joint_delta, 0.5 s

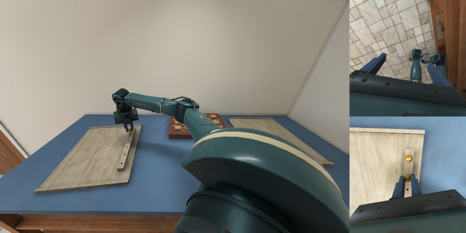R joints 78 49 -72 68 -110 88 52, 591 -406 73, 17 -12 -98, -58 -82 0, 16. L joints 89 77 -74 137 100 -100 61, 300 280 148, 1 1 -100, 0 -100 -1, 110. Torso joints 299. Base. Head -57 30. Camera 78 -76 472, 47 -73 -50, -84 -54 0

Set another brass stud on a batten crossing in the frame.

R511580518553522528469493 L500500500501500500501500 B500500500 E501500
